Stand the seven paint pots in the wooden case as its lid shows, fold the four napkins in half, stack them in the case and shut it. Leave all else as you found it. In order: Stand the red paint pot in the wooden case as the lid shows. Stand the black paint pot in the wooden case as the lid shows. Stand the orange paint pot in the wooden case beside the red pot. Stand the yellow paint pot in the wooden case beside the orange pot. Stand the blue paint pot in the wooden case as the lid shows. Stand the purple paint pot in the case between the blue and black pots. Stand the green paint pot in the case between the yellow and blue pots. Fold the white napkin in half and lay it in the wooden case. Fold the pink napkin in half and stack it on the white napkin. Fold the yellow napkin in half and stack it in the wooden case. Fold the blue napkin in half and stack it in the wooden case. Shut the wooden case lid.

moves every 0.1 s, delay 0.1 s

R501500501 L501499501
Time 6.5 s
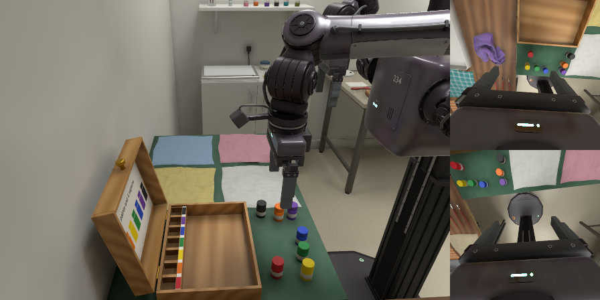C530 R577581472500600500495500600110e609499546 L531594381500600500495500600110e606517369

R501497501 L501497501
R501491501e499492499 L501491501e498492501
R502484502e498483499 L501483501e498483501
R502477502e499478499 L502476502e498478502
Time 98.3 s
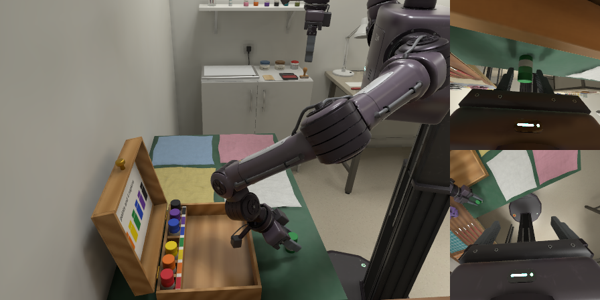C530 R567556494500600500525500597110e619474555 L552661411566573517476499597047e551558374

L501499500497509513500
L499498500498509514500
L499499500499509514500
L500499500499510513500
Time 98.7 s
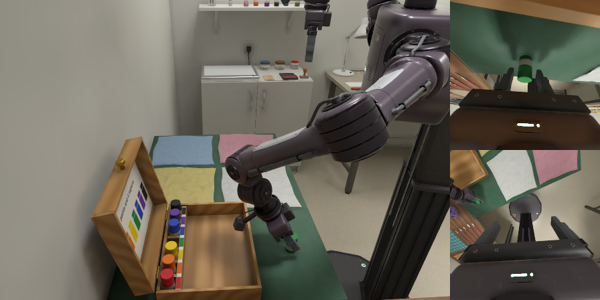C530 R567556494500600500525500597110e619474555 L551661411552585506489499599047e555554368

L501498501500510513500
L501498501500510513500
L500499500500509513500
L500499500501509513500
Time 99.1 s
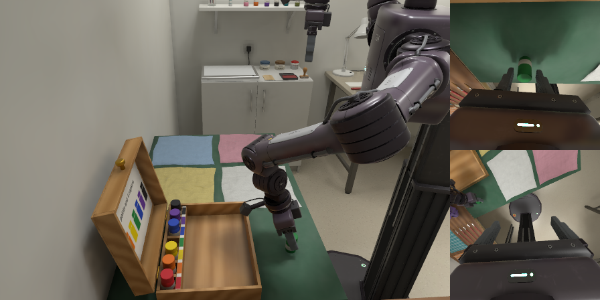C530 R567556494500600500525500597110e619474555 L551661411534594499505499600047e560551364

L500499501502510514500
L501499501502510514500
L501499500503509513500
L500499500503509513500
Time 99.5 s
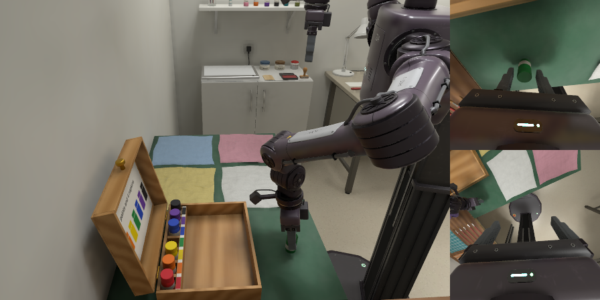C530 R567556494500600500525500597110e619474555 L551661411514599498520499598047e566550358

L500499501503509513500
L501499501504509513500
L501500501505510512500
L500500501505510512500
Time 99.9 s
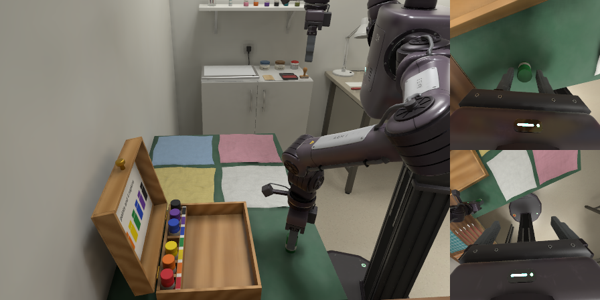C530 R567556494500600500525500597110e619474555 L551661411494600503533499594047e576549353

L500500501505509512500
L500499501504507510500
L501499501503506507500
L501499501502503504500
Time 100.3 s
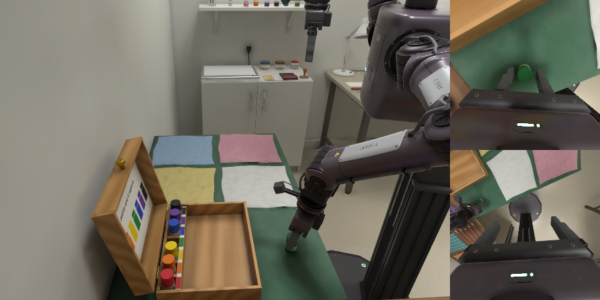C530 R567556494500600500525500597110e619474555 L550661411479597511545500589047e587546348

hold
L501499501500500501500
hold
hold
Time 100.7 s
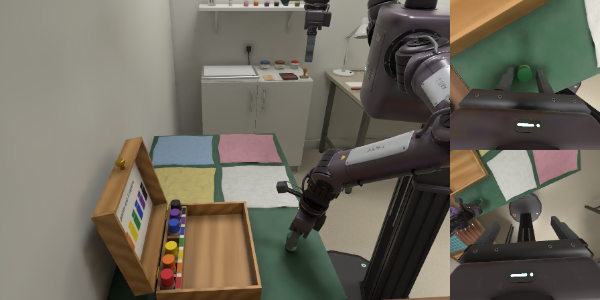C530 R567556494500600500525500597110e619474555 L550661411477596512547500589047e590546347

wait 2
L501500501500500500497
hold
L501499500
L501499500
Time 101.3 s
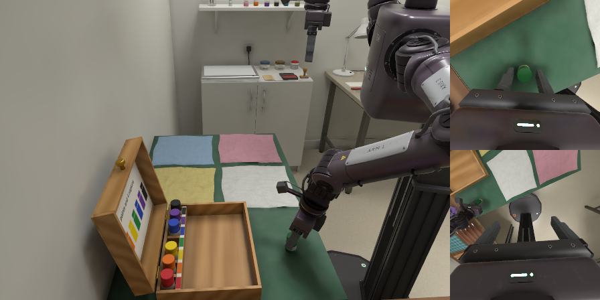C530 R567556494500600500525500597110e619474555 L550661411477597512546500589047e590546347

hold
L501499501500500500497
hold
L501499501500500500497
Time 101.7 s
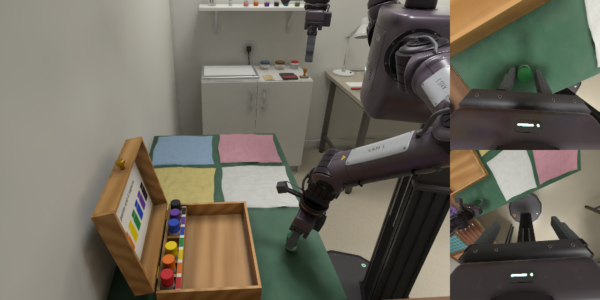C530 R567556494500600500525500597110e619474555 L550661411477597512546500589041e590546347

hold
L501499500500500500497
hold
L501499501500500500497
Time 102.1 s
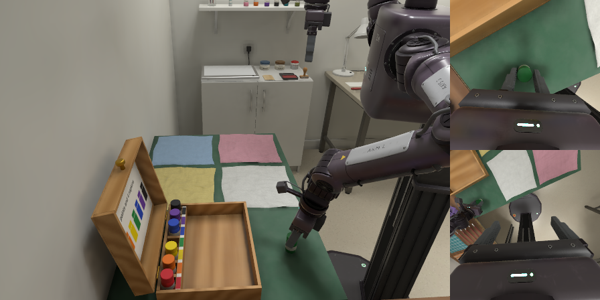C530 R567556494500600500525500597110e619474555 L550661411477597512547500589035e590546347

hold
L501500501500500500497
hold
L501499500500500500497
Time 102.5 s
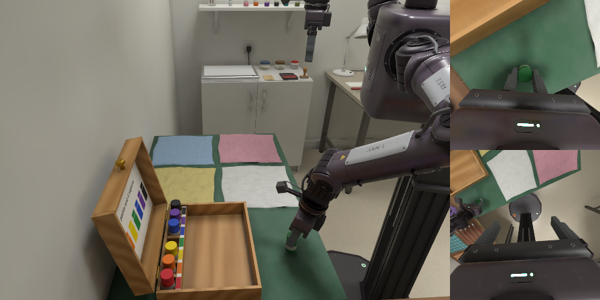C530 R567556494500600500525500597110e619474555 L550661411477597512547500589030e590546347

hold
L501499501500500501497
L501499501500500501497
L502500500500500500497
L501500500500500500497
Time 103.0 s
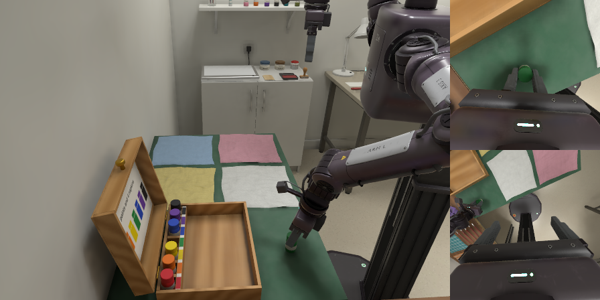C530 R567556494500600500525500597110e619474555 L550661411477596512546500589029e590546347

hold
L501499501499500500497
hold
hold
L501493500
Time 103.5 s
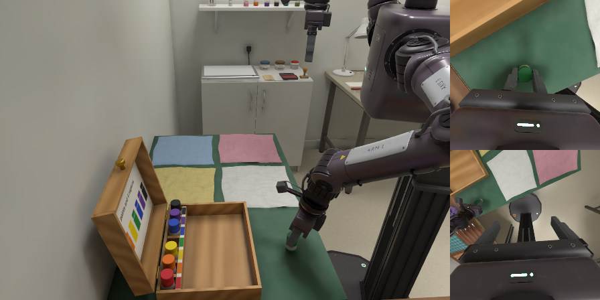C530 R567556494500600500525500597110e619474555 L550661411477597512547500589029e589546348

L500485500
L499475501
L498468501
L496466500
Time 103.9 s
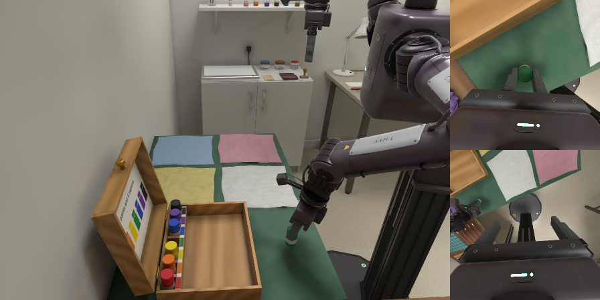C530 R567556494500600500525500597110e619474555 L550653411477597512547500588029e594544346

L491470500500502500500
L480479500500508500500
L470489499500514500500
L463495499500517500500
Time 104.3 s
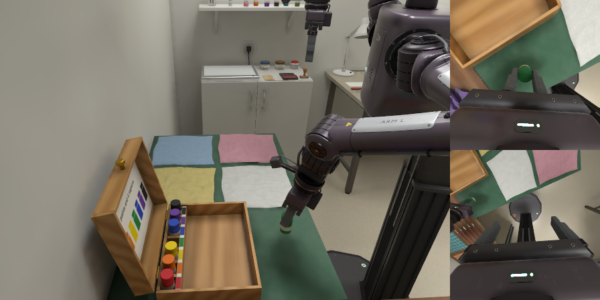C530 R567556494500600500525500597110e619474555 L543642411478596514554500584029e598543346

L460497500500518500500
L460498500500518500500
L460498499499518500500
L460497499499518501500
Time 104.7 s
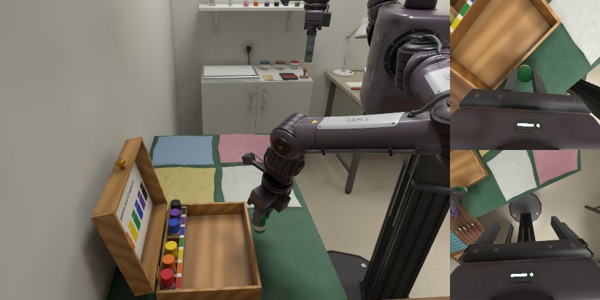C530 R567556494500600500525500597110e619474555 L525642410483597519575500567029e587544348

L460497498500518501500
L460497498500518500500e468500515
L460497498500518500500e465498519
L459497499500518501500e465497522
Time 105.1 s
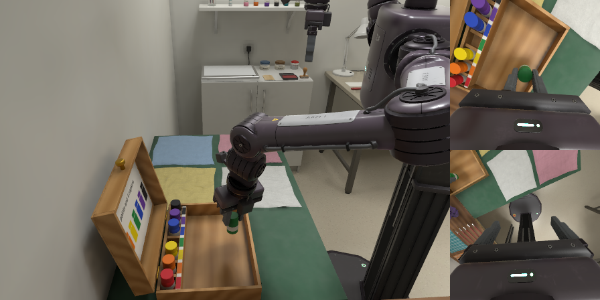C530 R567556494500600500525500597110e619474555 L507641409489597523590500543029e574546354

L461498498499518501500e464500524
L462498498499517500500
L462497498500516500500
L466499498500513501500
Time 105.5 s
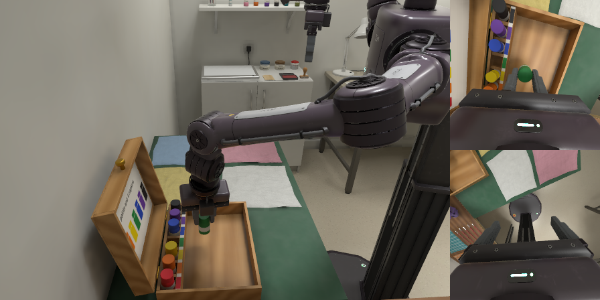C530 R567556494500600500525500597110e620475555 L488640407496597526598499517029e559545364

L471502499499509501500
L474506499499505501500
L476508499
L481509500
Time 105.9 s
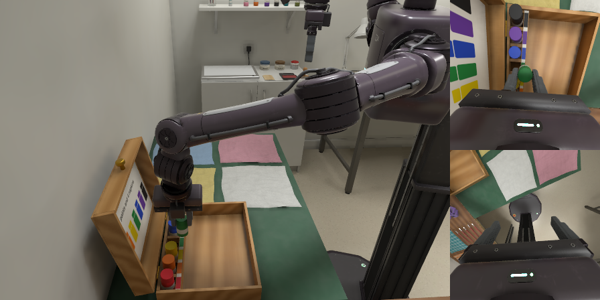C530 R567556494500600500525500597110e620475555 L475642406499597526600500505029e547546377

L486509501
L494510500
L499509500
L502505499
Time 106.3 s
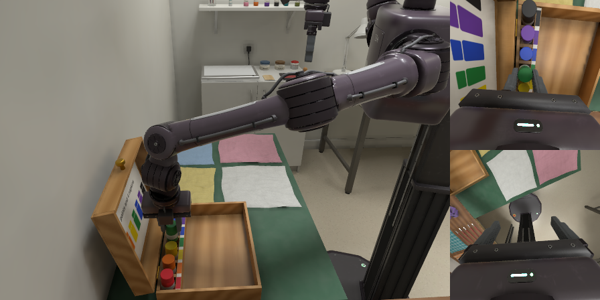C530 R567556494500600500525500597110e620475555 L469647406498597526600500506029e542550387

hold
L502498501500500500500
hold
hold
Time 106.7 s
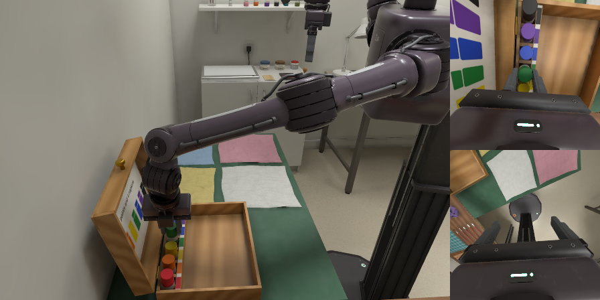C530 R567556494500600500525500597110e620475555 L469648406498597526600500506029e542551388

hold
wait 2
L503499500
hold
hold
